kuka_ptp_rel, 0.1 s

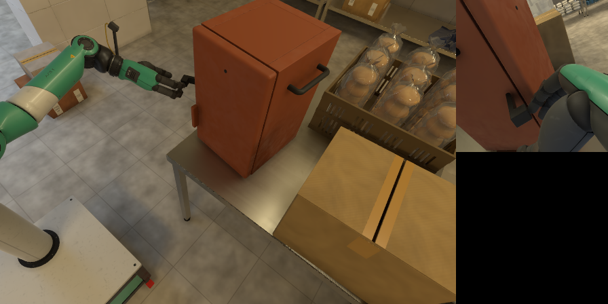R joints -109 17 78 -61 -77 145, 75 671 241, 17 80 -57, 98 -21 0, 56, tips 22 20 153, 30 97 155, 6 96 154. Camera 631 211 820, -32 49 -81, 78 62 7

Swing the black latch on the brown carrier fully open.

PTP_REL {A1 0.41, A2 -0.89, A3 0.81, A4 0.07, A5 0.40, A6 -0.13}
GRIP(49.4)
SET_thumb({thumb_x -0.1, thumb_y 4.0, thumb_z 0.0})
SET_middle({middle_x 0.0, middle_y -4.1, middle_z 0.0})
